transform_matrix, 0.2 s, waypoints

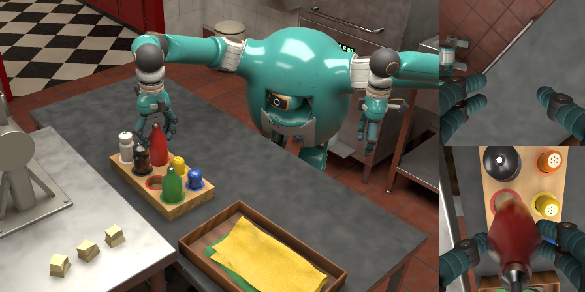R 610 -273 190, 0 0 -100, -87 50 0, 44, tips 0 -30 145, 12 31 146, -12 31 146. L 437 268 185, 1 0 -100, 98 17 1, 49, tips 0 34 145, 12 -33 146, -12 -33 146. Base. Camera 1552 228 902, -78 -26 -57, -33 95 0
right matrix: -0.499 -0.867 0.001 0.610 -0.867 0.499 0.000 -0.273 -0.001 0.000 -1.000 0.190; gripper: 0.044; thumb: 0.000 -0.030 0.145; index: 0.012 0.031 0.146; middle: -0.012 0.031 0.146
left matrix: -0.172 0.985 0.010 0.437 0.985 0.172 -0.003 0.268 -0.005 0.010 -1.000 0.185; gripper: 0.049; thumb: 0.000 0.034 0.145; index: 0.012 -0.033 0.146; middle: -0.012 -0.033 0.146
base: 0.000 0.000 0.000

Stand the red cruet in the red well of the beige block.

right matrix: -0.499 -0.866 0.001 0.620 -0.866 0.499 0.000 -0.279 -0.001 0.000 -1.000 0.170; gripper: 0.029; thumb: 0.000 -0.009 0.139; index: 0.012 0.014 0.142; middle: -0.012 0.014 0.142
left matrix: -0.172 0.985 0.011 0.437 0.985 0.172 -0.003 0.268 -0.005 0.010 -1.000 0.185; thumb: 0.000 0.033 0.145; index: 0.012 -0.032 0.146
